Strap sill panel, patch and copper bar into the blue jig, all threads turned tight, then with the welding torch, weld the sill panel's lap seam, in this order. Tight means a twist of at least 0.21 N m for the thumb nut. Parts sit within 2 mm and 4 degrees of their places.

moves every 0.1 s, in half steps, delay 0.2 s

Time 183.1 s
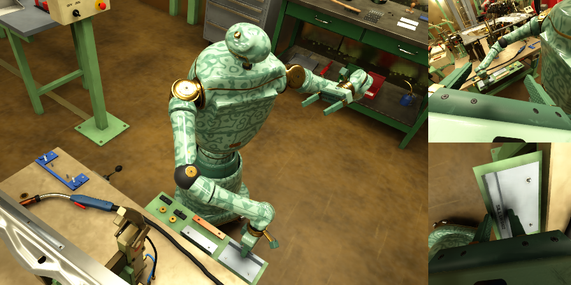C544 R566789400491599486447483417034e503712424 L609674480417529452465541584110e678706555

R499506502
R500498500
hold
hold
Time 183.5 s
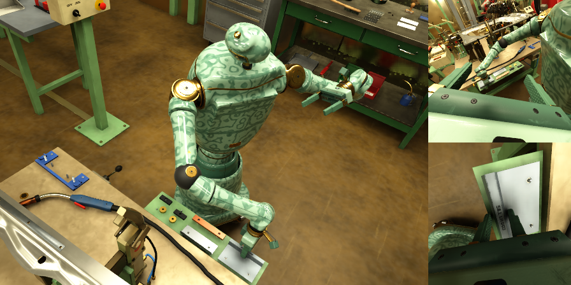C544 R566790400491599485447483417034e503713424 L609674480417529452465541584110e678706555

R499500502
hold
hold
R499498502500500500466
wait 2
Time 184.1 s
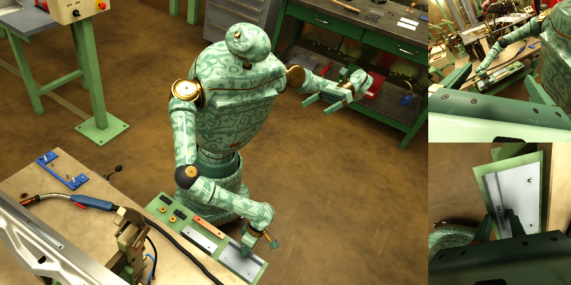C544 R566790400491599486447483417034e503712424 L609674480417529452465541584110e678706555

R500500500
hold
hold
R499480502
R499454502
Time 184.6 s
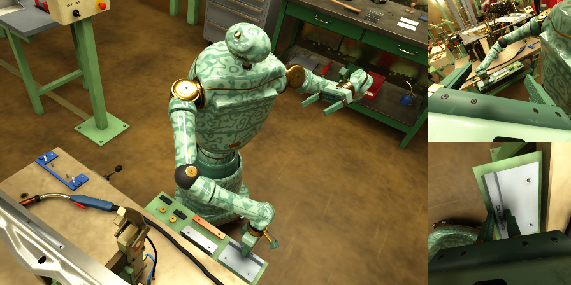C544 R566789400491598485447483417024e503712424 L609674480417529452465541584110e678706555

R496422500
R485408504
R450424512500496500500
R416456517502492501500
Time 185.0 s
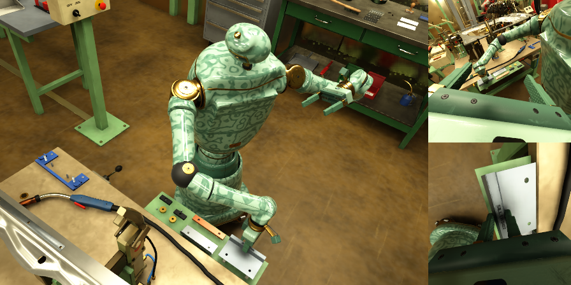C544 R563773400492599485447483417024e498704421 L609674480417529452465541584110e678706555

R395482520502492501500
R389494522501492503500
R389498524501490503500
R387498523501490503500
